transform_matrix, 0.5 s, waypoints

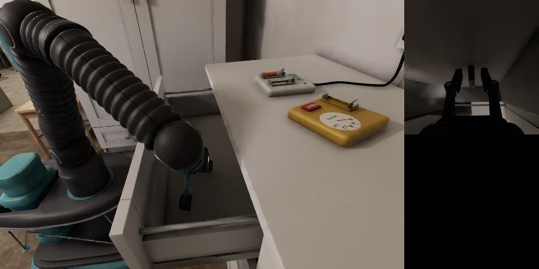R 505 -196 32, 13 59 -80, -98 22 0, 40. Camera 502 -587 409, 4 82 -57, 99 -9 -6
matrix: -0.173 -0.976 0.129 0.505 -0.778 0.216 0.590 -0.196 -0.604 0.001 -0.797 0.032; gripper: 0.040

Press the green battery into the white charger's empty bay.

matrix: -0.173 -0.976 0.130 0.505 -0.778 0.216 0.590 -0.196 -0.604 0.001 -0.797 0.031; gripper: 0.002
